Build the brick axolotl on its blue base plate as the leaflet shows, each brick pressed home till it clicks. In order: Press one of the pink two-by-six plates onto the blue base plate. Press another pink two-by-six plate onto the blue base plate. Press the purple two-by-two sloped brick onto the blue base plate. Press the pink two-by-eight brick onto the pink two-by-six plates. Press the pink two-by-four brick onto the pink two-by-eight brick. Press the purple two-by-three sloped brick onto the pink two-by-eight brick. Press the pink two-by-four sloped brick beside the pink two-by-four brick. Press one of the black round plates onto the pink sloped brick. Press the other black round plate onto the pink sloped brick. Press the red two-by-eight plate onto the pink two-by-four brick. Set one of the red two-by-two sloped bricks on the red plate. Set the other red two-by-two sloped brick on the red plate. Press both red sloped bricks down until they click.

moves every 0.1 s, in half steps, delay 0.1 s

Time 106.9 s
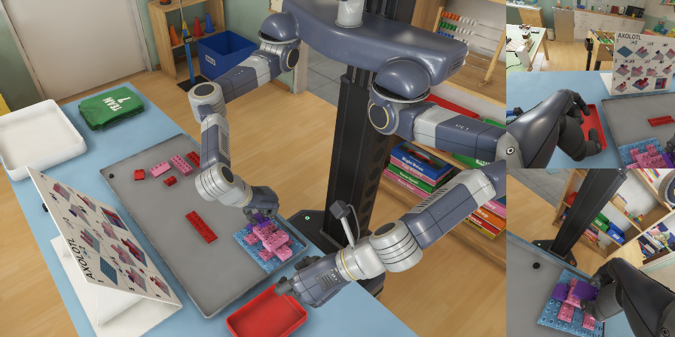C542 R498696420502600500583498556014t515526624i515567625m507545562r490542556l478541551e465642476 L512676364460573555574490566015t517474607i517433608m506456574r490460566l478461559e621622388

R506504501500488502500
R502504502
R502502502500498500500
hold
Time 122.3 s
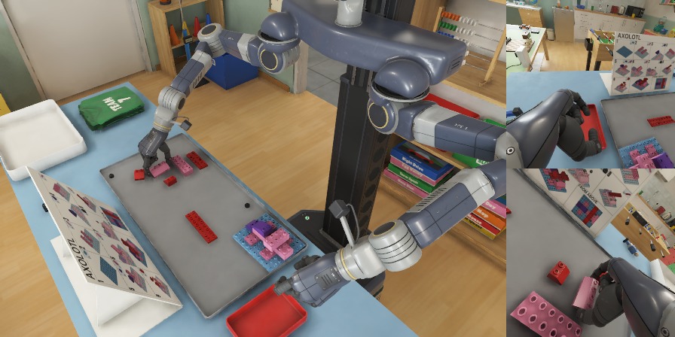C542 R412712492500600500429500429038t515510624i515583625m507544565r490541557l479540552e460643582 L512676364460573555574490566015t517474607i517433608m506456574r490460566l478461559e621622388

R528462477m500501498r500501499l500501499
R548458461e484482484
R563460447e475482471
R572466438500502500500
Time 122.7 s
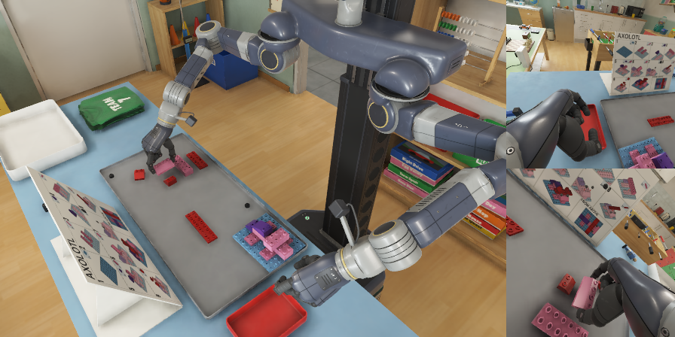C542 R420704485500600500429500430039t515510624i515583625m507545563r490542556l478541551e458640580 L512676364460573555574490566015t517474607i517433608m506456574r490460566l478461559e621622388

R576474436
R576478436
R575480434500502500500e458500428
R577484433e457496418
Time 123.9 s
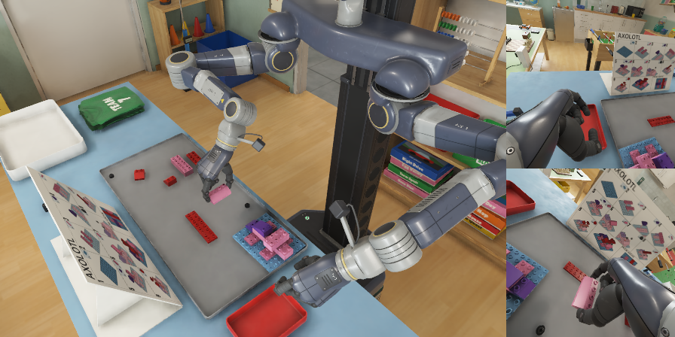C542 R470694441500600500426500433039t515510624i515583625m507545563r490542556l478541551e441641525 L512676364460573555574490566015t517474607i517433608m506456574r490460566l478461559e621622388

R578492435e532504390
R578494435500502500500e539502395
R576496436e549500398
R578496435498502500500e556500405
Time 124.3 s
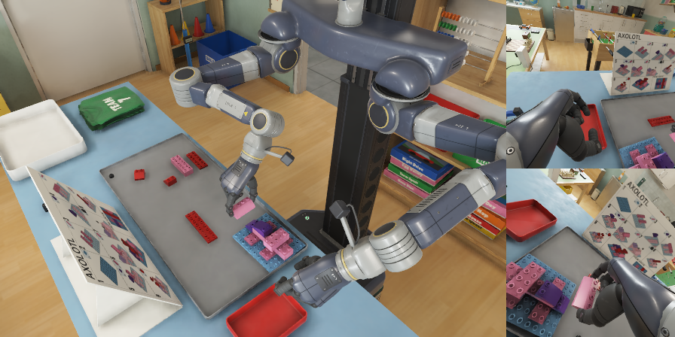C542 R489693424500600500425500434039t515510624i515583625m507545563r490542556l478541551e451642494 L512676364460573555574490566015t517474607i517433608m506456574r490460566l478461559e621622388

R578496435e561498413
R574498438e564500423
R570500440e567498430
R561506449498502498500
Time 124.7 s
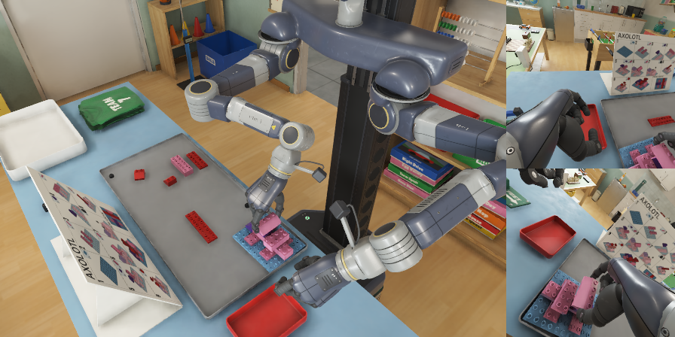C542 R504692411500600500424500435039t515510624i515583625m507545563r490542556l478541551e461642480 L512676364460573555574490566015t517474607i517433608m506456574r490460566l478461559e621622388

R544514463
R526518479
R510520495
R500516502
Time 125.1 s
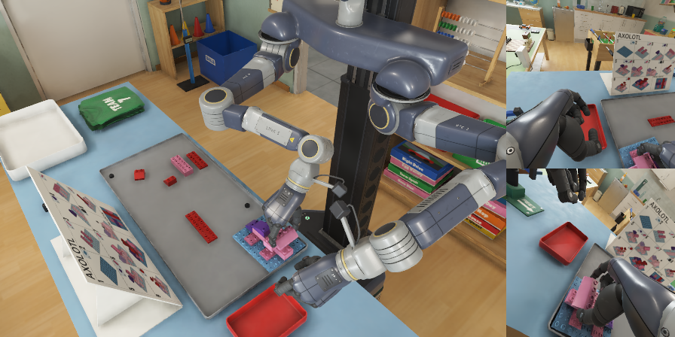C542 R512696404501600500424500435039t515510624i515583625m507545563r490542556l478541551e472644471 L512676364460573555574490566015t517474607i517433608m506456574r490460566l478461559e621622388

hold
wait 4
R500498504
hold
hold
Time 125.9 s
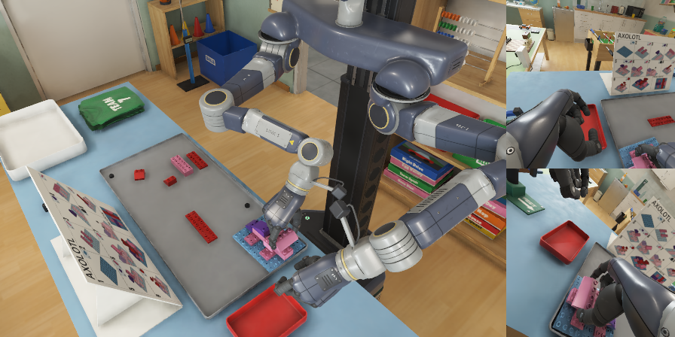C542 R512697404501600499424500435039t515510624i515583625m507545563r490542556l478541551e471644472 L512676364460573555574490566015t517474607i517433608m506456574r490460566l478461559e621622388

R500502504502498502500
R503506506502496504500
R502514504
R502520504
R500522502
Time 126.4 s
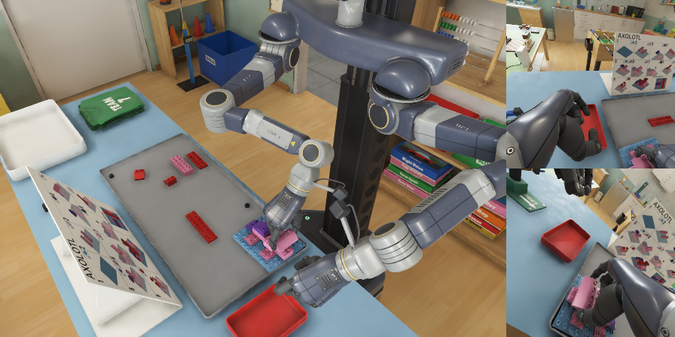C542 R512699404499600500425500434039t515510624i515583625m507545563r490542556l478541551e472645471 L512676364460573555574490566015t517474607i517433608m506456574r490460566l478461559e621622388

R500520502e502504500
R500512504
R498506504
hold
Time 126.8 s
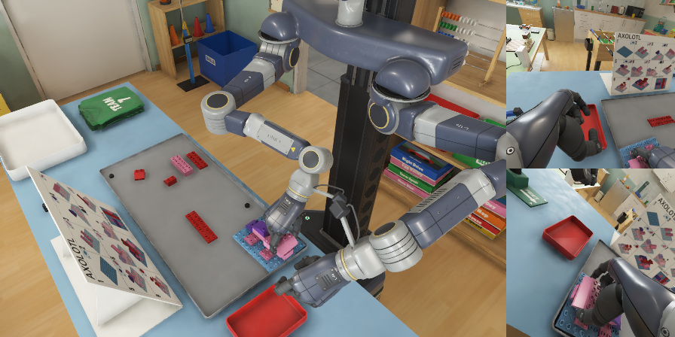C542 R512703404499600500425500434039t515510624i515583625m507545563r490542556l478541551e472646471 L512676364460573555574490566015t517474607i517433608m506456574r490460566l478461559e621622388

R500502504
R500502504
R500502502
hold
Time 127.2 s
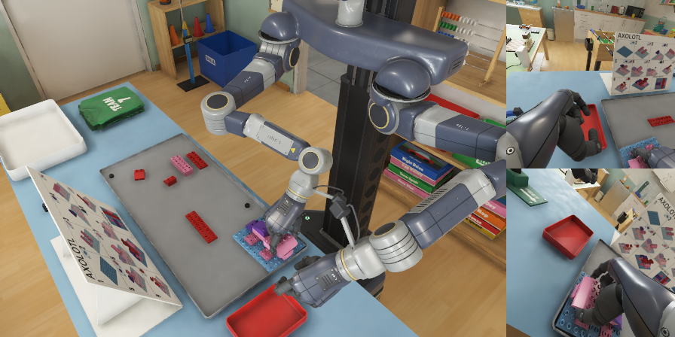C542 R512704404499600500425500434039t515510624i515583625m507545563r490542556l478541551e472647472 L512676364460573555574490566015t517474607i517433608m506456574r490460566l478461559e621622388

hold
R500500504
hold
hold
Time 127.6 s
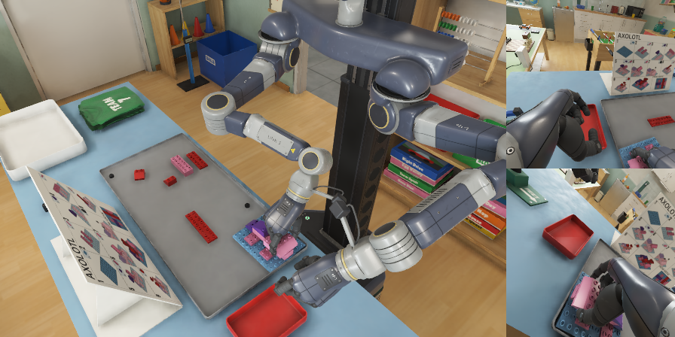C542 R512704404499600500425499434039t515510624i515583625m507545563r490542556l478541551e472647472 L512676364460573555574490566015t517474607i517433608m506456574r490460566l478461559e621622388

hold
Rt502532494i503470494r499501500l500501500
R500502502t503538491i504464491
R500506504t503540491i504462490
R500508504r500501499
R500512502
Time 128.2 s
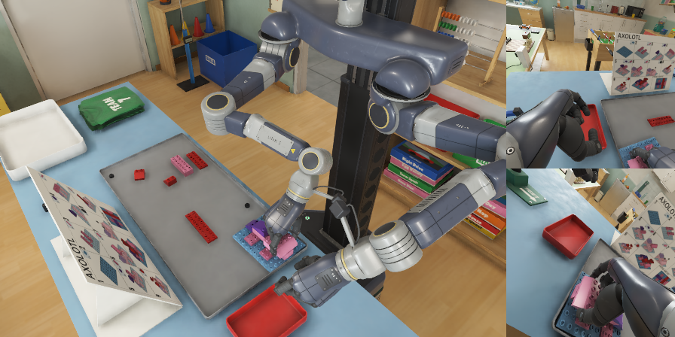C542 R512705404499600500425499434038t515511624i517582626m507545563r489543556l478542551e472647472 L512676364460573555574490566015t517474607i517433608m506456574r490460566l478461559e621622388

R500516502
R500518504
R500520504
hold
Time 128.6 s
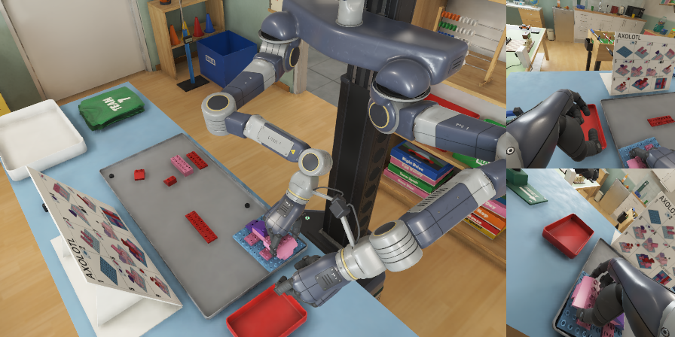C542 R512706404499600500425499434038t515511624i517582625m507545563r490543556l478542551e472648472 L512676364460573555574490566015t517474607i517433608m506456574r490460566l478461559e621622388

hold
R500508504
R500500504
R500500504
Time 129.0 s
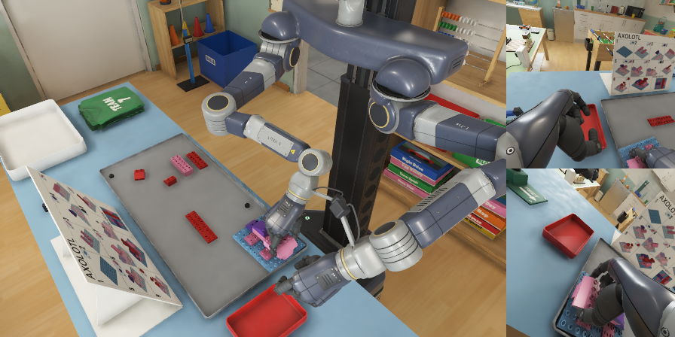C542 R512705404499600500425500434038t515511624i517582626m507545563r490543556l478542551e472648472 L512676364460573555574490566015t517474607i517433608m506456574r490460566l478461559e621622388

R500500504
hold
hold
R500498502t501530494i501470494
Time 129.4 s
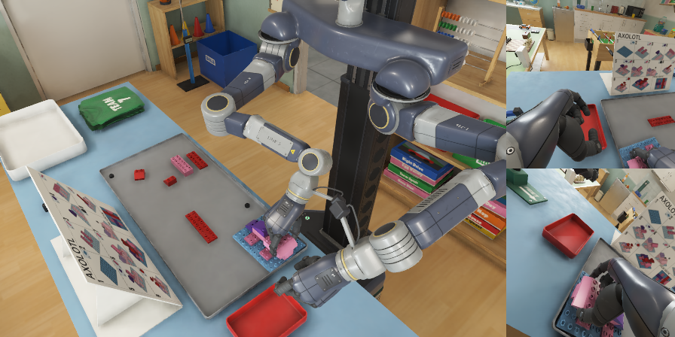C542 R512705404499600501425500434038t515510624i516582626m507545563r490543556l478542551e472648472 L512676364460573555574490567015t517474607i517433608m506456574r490460566l478461559e621622388

Rt500510499i500490499
Rt500499500i500501500
Rt500498500i501502500
Rt500497500i501503500
R500496502t500497500i500504500
R500486502t500493500i499507500m500499505r500498503l501498502
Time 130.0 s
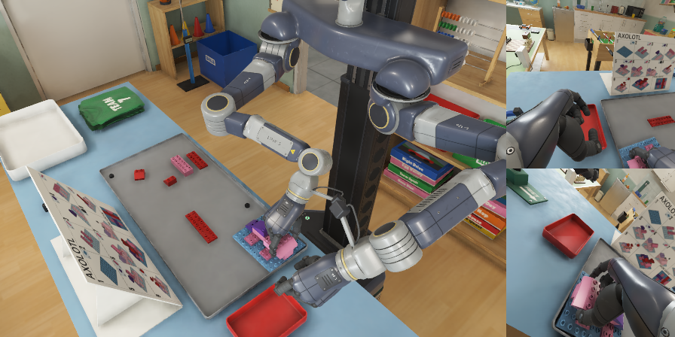C542 R512705404499600500425500434044t516507624i517586625m507545563r490543556l478542551e472648472 L512676364460573555574490566015t517474607i517433608m506456574r490460566l478461559e621622388

R500476504t500495500i499504500m500498507r500499503l501497503
R500462504t500498500i499502500m500499509r500498507l501498505e496478498
R500454502i499500500r500499503e498472496
R500458502m499501504r500500502e500476496
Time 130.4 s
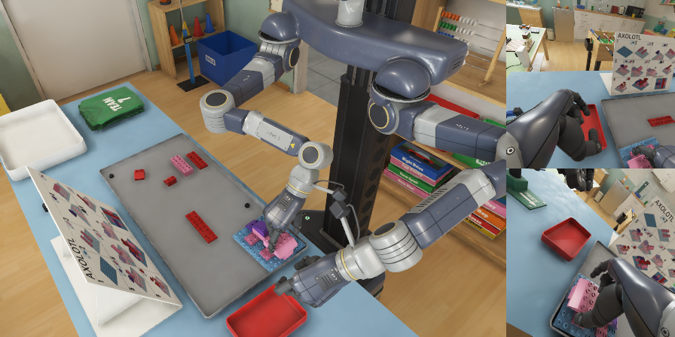C542 R512698405499600500425499434049t516503624i516591626m507543572r490541562l479539556e471644471 L512676364460573555574490566015t517474607i517433608m506456574r490460566l478461559e621622388

R500470502r500500502l500500502
R500484502m500500502
Rm500500501l500500502
Rr500500502l500500502
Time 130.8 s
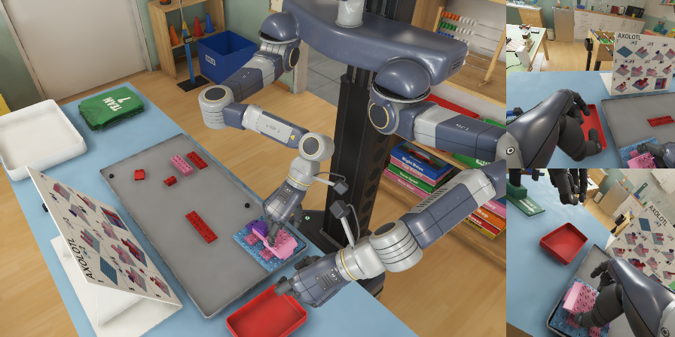C542 R512694404499600500425500434049t515503624i515591626m506544574r490541564l478539558e471642471 L512676364460573555574490566015t517474607i517433608m506456574r490460566l478461559e621622388

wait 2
Rt500499500i500502500l501500501
Rt500494500i500507500
Rt500489500i500512499r500499501
Rt500487499i500512498
Rt500491498
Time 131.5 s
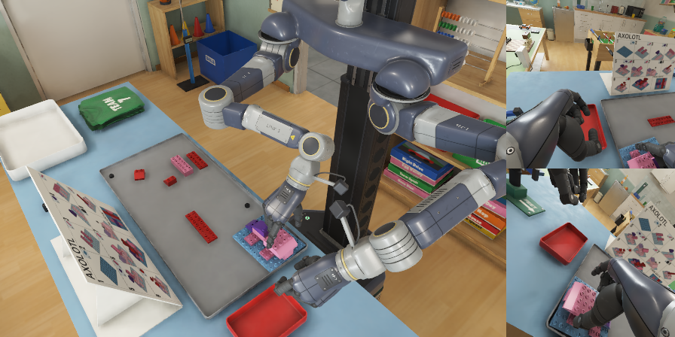C542 R512694404499600500425500434065t515492624i515602625m506544574r490540566l479539560e471642471 L512676364460573555574490566015t517474607i517433608m506456574r490460566l478461559e621622388

hold
hold
hold
hold
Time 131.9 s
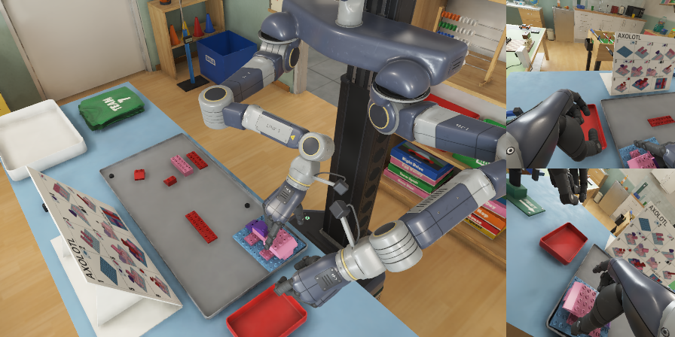C542 R512694404499600500425500434071t515488623i515605624m506544574r490540566l479539560e471642471 L512676364460573555574490566015t517474607i517433608m506456574r490460566l478461559e621622388

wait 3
R497492508500498500500t500504501i500496501
R492484519500494500500t500515502i500484501
R480486538500486500500t500517498i500483497
R470492558500478500500t500515495i500486493
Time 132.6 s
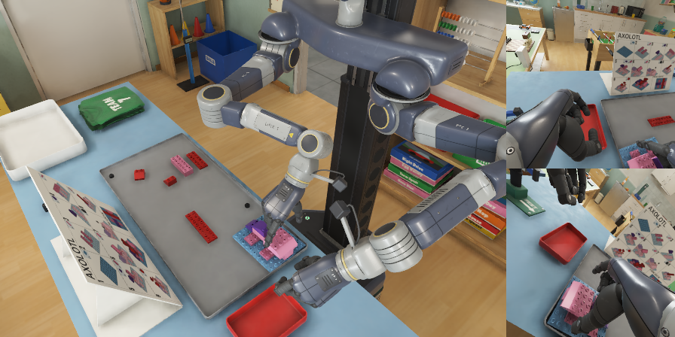C542 R511692407499600500427500431058t516496624i515595625m506544574r490540566l479539560e467641475 L512676364460573555574490566015t517474607i517433608m506456574r490460566l478461559e621622388

R461498571500472498500t500512488i501487483e429502572
R456504579500468498500t500511485i501489486e425498588
R456508581500466500500t501512488i501489491e430498598
R456512581502466500500t501513493i501490498e439504607
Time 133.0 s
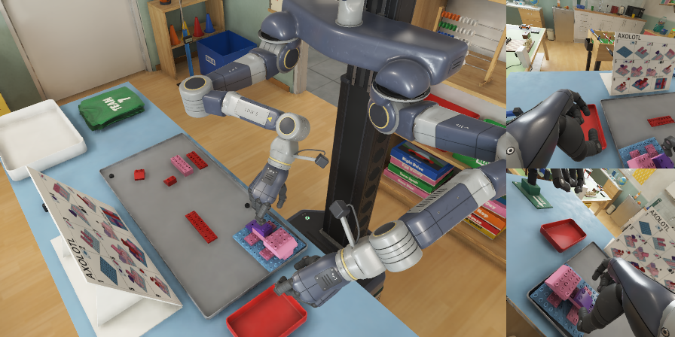C542 R502692422499600500444499417031t516514611i516577609m506544574r490540566l479539560e451641493 L512676364460573555574490566015t517474607i517433608m506456574r490460566l478461559e621622388

R456516579502468498500i501488500e448510618
R456522579500468498500t501510499i501495500e459508627
R460528575500470500500i501495500e469504626
R463534568500472500500e484506618
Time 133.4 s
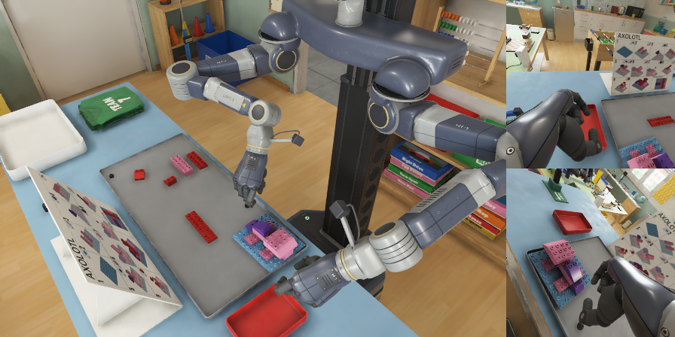C542 R492696439500600500466500406013t517527607i517567608m506544574r490540566l479539560e441643520 L512676364460573555574490566015t517474607i517433608m506456574r490460566l478461559e621622388

R473538551500478498500t499494500i500496499l500500499e494506595
R482538536500486498500t500497500i500498500l500500499e503508562
R490530519t500499500l500500499e503512532
R497520508500498500500t500504499i500497499m500500499r500500499e503512512
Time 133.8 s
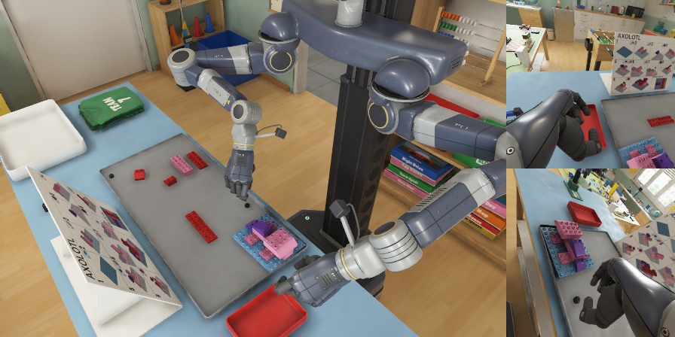C542 R487705449500600500480500402013t517525607i518564608m506544574r490540566l479539559e441645536 L512676364460573555574490567015t517474607i517433608m506456574r490460566l478461559e621622388

R498510502t500503500i500500499m500500501r500500501l500500501e502506502
Rt500502499i500498499m501500500r500500501e500500500
Rt501502500i500501500m500500501r500500501
hold
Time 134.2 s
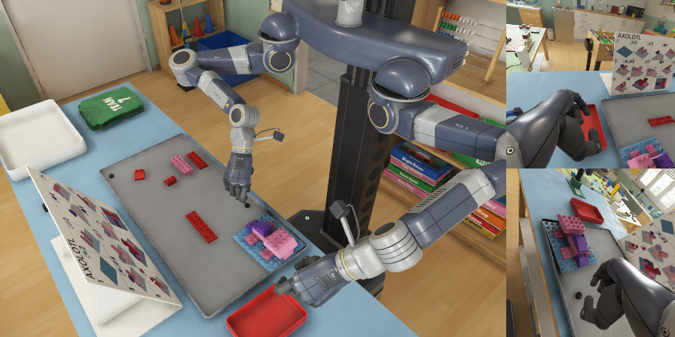C542 R486707450500600500481500402009t517529606i518563607m507543574r490540566l478539560e441645536 L512676364460573555574490566015t517474607i517433608m506456574r490460566l478461559e621622388

R502500502
R502510502
R502522502
R500528502
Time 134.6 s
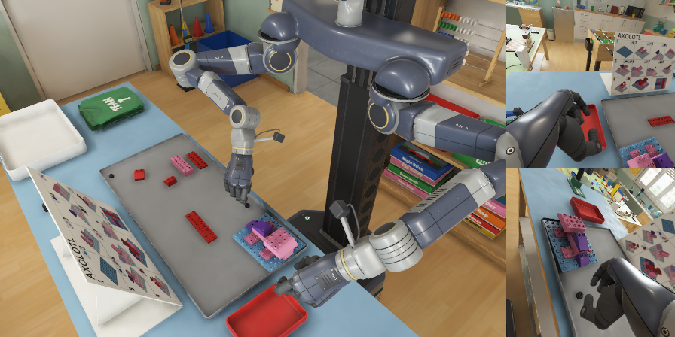C542 R487708450500600500481500402008t518530606i518563607m506543574r490540567l478539560e441646536 L512676364460573555574490566015t517474607i517433608m506456574r490460566l478461559e621622388

R500530502
R500526502
R500522504
R500516502
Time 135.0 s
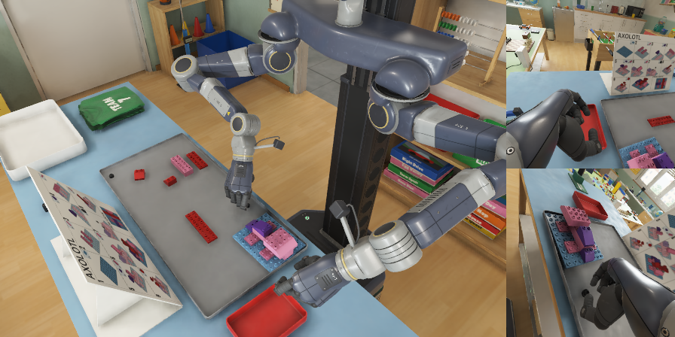C542 R487715450500600500481500402008t518530606i518563607m506543574r490540567l478539560e442652537 L512676364460573555574490566015t517474607i517433608m506456574r490460566l478461559e621622388

R500510502
hold
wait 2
Rt499505500i500496500
hold
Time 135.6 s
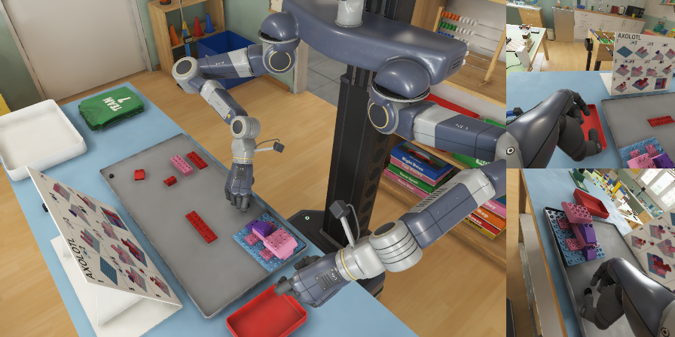C542 R486716450500600500481500402008t518530606i518563607m506543574r490540567l478539560e442653537 L512676364460573555574490566015t517474607i517433608m506456574r490460566l478461559e621622388

Ri501496500
Rt500502500i500495500
Ri500495500
Rt500501500i500495500
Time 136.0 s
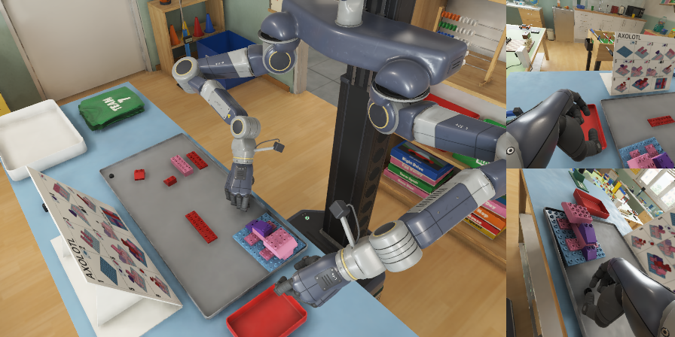C542 R487716450500600500481500402000t517535606i518558608m506543574r490540567l478539560e442653537 L512676364460573555574490566015t517474607i517433608m506456574r490460566l478461559e621622388

Rt500502500i500495500
Rt500503500i500498500
Rt501500499i501498499r500500499l501500499
Rt501503497i501496497m500500498r500500497l501500498
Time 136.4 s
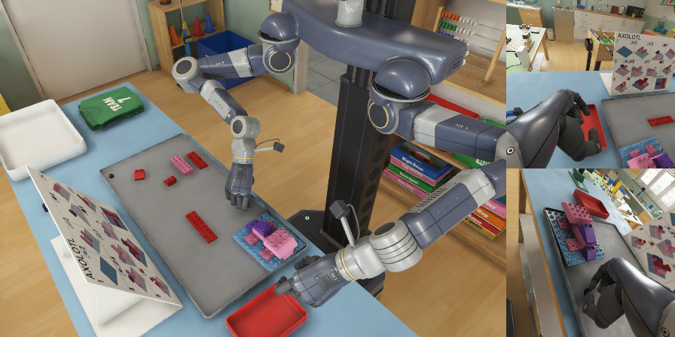C542 R487716450500600500481500402000t517536607i519555609m506543574r490540566l479539560e442653537 L512676364460573555574490566015t517474607i517433608m506456574r490460566l478461559e621622388

Rt501506496i501493495m500500497l501500497
Ri501494496m500500497r500500497
Rt500507496i501493496m500500497r500500497l501500497
Rm500500497r500500497
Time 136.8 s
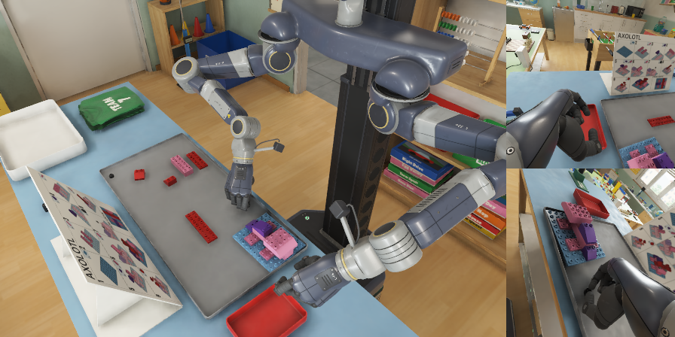C542 R487716450500600500481500402000t518535606i519555608m506543571r490540563l479539557e442653537 L512676364460573555574490566015t517474607i517433608m506456574r490460566l478461559e621622388

Rm500500497r500500497l501500498
Rm500500497r500500497l500500498
hold
R502494502m500500497r500501497l500500498
R502486502
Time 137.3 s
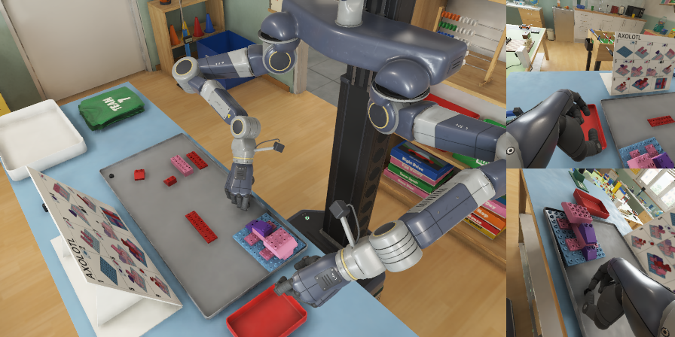C542 R487716450500600500481500402000t517535606i519555608m506544567r490540559l479539554e442652537 L512676364460573555574490566015t517474607i517433608m506456574r490460566l478461559e621622388

R505474493t501507497m500500497l500501498
R512458483500502500500e494474462
R524452465500504500500m500501498r499501499
R539454448500506502500
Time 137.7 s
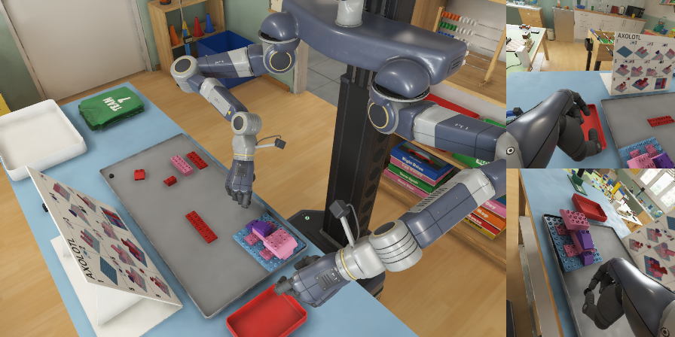C542 R488709447500600500480500402000t518535606i519555608m506544564r490541557l479540552e441649529 L512676364460573555574490566015t517474607i517433608m506456574r490460566l478461559e621622388

R548462437500506502500m500501499l500501499
R551470430500506500500r500501499e523496391
R553476430500508500500e531494392
R553482430500508500500e538496399
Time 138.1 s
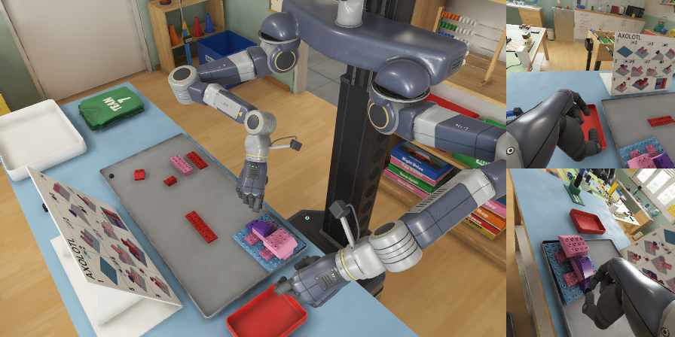C542 R498702434500600500476500403000t518535606i519555608m506545563r490542557l478541551e444648512 L512676364460573555574490566015t517474607i517433608m506456574r490460566l478461559e621622388

R551488430500508500500e543498409
R549492432498508500500e547496416
R544496441498506500500e543498433
R535500452498504500500e541502447
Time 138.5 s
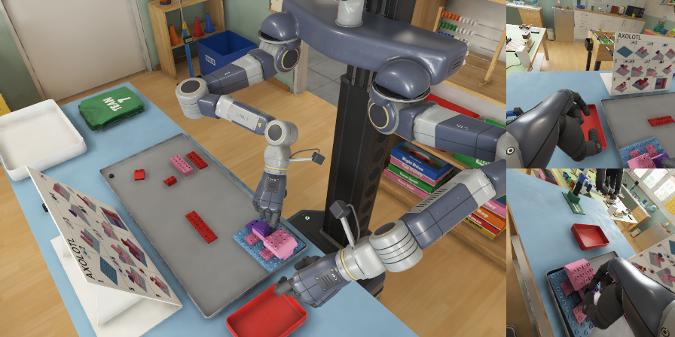C542 R510700416500600501469501405000t518535607i519555608m506545563r490542556l478541551e456647487 L512676364460573555574490566015t517474607i517433608m506456574r490460566l478461559e621622388

R525502467498504500500e527502467
R516506482
R507506491
hold
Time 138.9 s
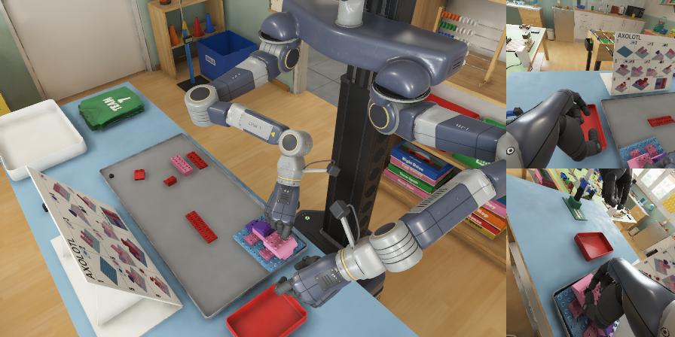C542 R515700409500600500467500406000t518535607i519555608m506545563r490542556l478541551e460648482 L512676364460573555574490566015t517474607i517433608m506456574r490460566l478461559e621622388

hold
hold
R500502504
R500504504
hold
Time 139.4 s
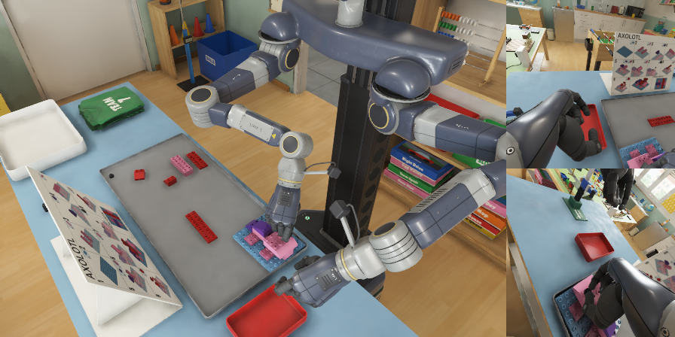C542 R515701409500600500467500406000t518535607i519555608m506545563r490542556l478541551e461648482 L512676364460573555574490566015t517474607i517433608m506456574r490460566l478461559e621622388

R500502502
R500502502
R500502504
R500502504
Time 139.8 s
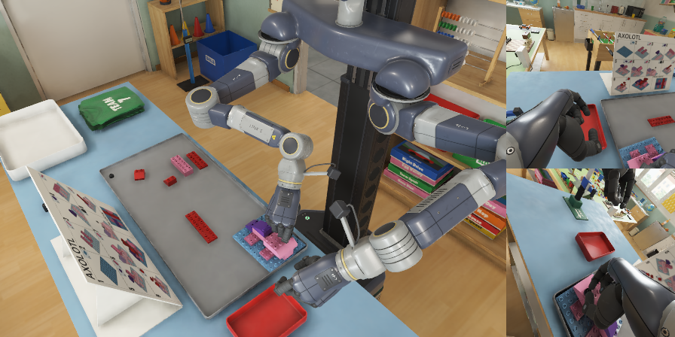C542 R515702409500600500467500406000t518535607i519555608m506545563r490542556l478541551e461649482 L512676364460573555574490566015t517474607i517433608m506456574r490460566l478461559e621622388

hold
R500500502
hold
R500500502
hold
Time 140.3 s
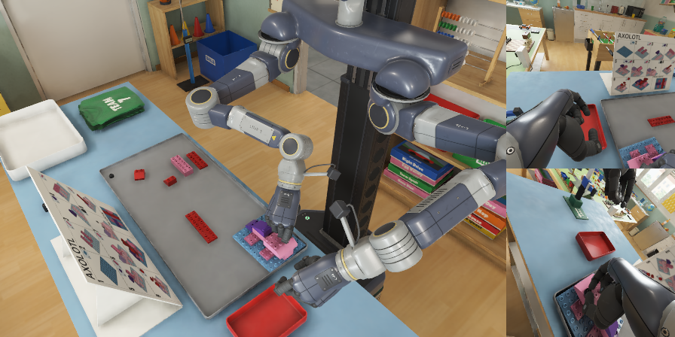C542 R515703409500600500467500406000t518535607i519555608m506545563r490542556l478541551e461649482 L512676364460573555574490566015t517474607i517433608m506456574r490460566l478461559e621622388

hold
hold
R500500502
R500502502
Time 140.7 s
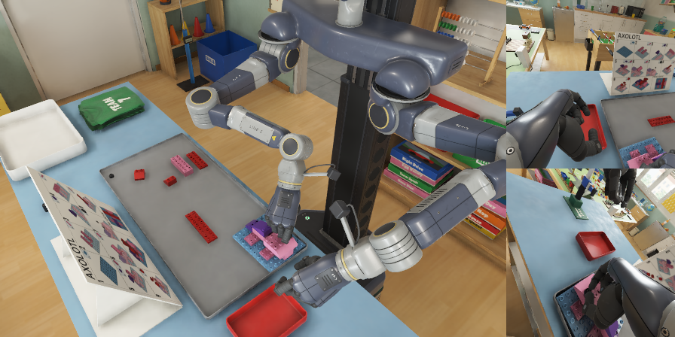C542 R515703409500600500467500406000t518535607i519555608m506545563r490542556l478541551e461649482 L512676364460573555574490566015t517474607i517433608m506456574r490460566l478461559e621622388

R500506502
R500508502
R500510502
hold
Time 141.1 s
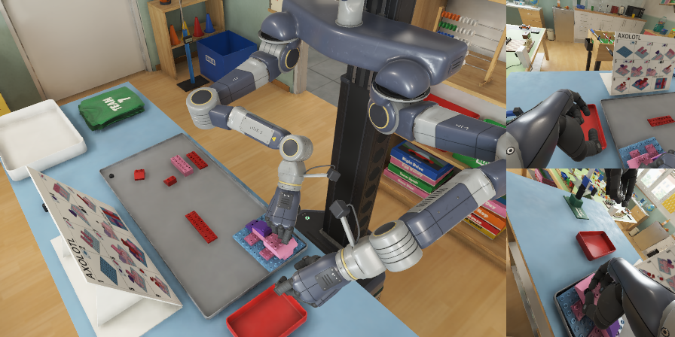C542 R515704409500600500467500406000t518535606i519555608m506545563r490542556l478541551e461650482 L512676364460573555574490566015t517474607i517433608m506456574r490460566l478461559e621622388

hold
R500504504
R500502504
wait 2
R502500504t500504498i501497498
R502498504t500499500i500499500
Rt500498500i500501500
Rt500496501i499503500
Rt500495501i499505500
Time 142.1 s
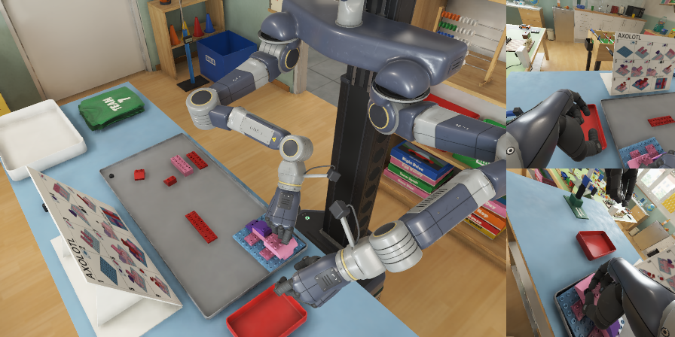C542 R515704409500600500467500406000t518535606i519555608m506545563r490542556l478541551e461650482 L512676364460573555574490566015t517474607i517433608m506456574r490460566l478461559e621622388

Rt500493500i499510500m500499503r500499502l500499501
Rt500496500m500500506r500497503l500498505
Rm500500506r500499506
R498498502t500502500i500499500m500500506r500499504
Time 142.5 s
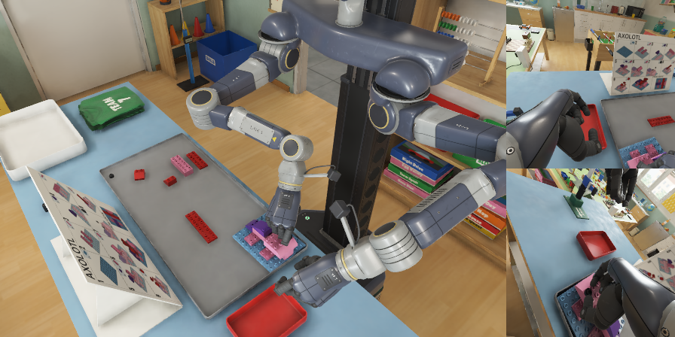C542 R515704409500600500467500406011t518528607i518565608m506544567r490540558l478539553e461650482 L512676364460573555574490566015t517474607i517433608m506456574r490460566l478461559e621622388

R491492507500504500500i500498500m500499505r500500503l501500502
R479486514500508500500m500499504r500500502l501500502
R457486527500518500500m500500502r500500502e476492525
R434490539500526500500m500500502r500500502l500500502e470496537
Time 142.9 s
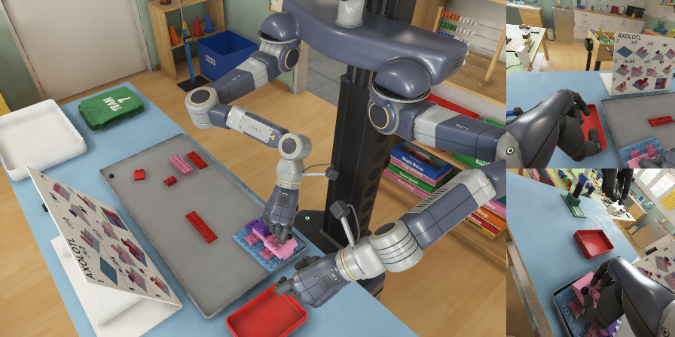C542 R512702411500600500463500407009t518530607i518563608m506543573r490540563l479539557e458649485 L512676364460573555574490566015t517474607i517433608m506456574r490460566l478461559e621622388

R419494547500532500500r500500502e463498550
R409496552500536500500r500500502l500500502e462500558
R405496556500538500500r500500502e464500562
R407496556500538500500e469502564
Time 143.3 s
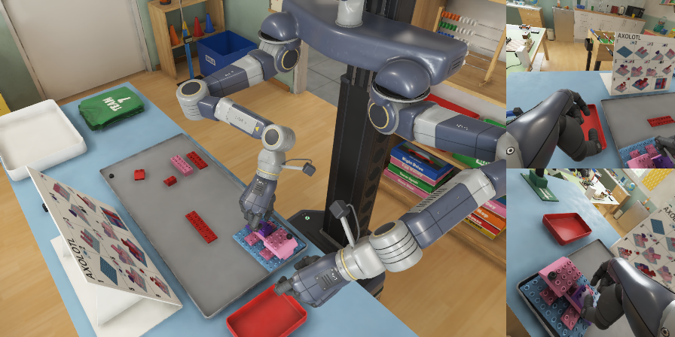C542 R493701421500600500441500420008t517530607i518563608m506543574r490540565l478539559e449649498 L512676364460573555574490566015t517474607i517433608m506456574r490460566l478461559e621622388

R407498554500536502500e473500563
R405498554502536502500e477500563
R405498554502538500500e481500562
R407498554500538500500e484500562
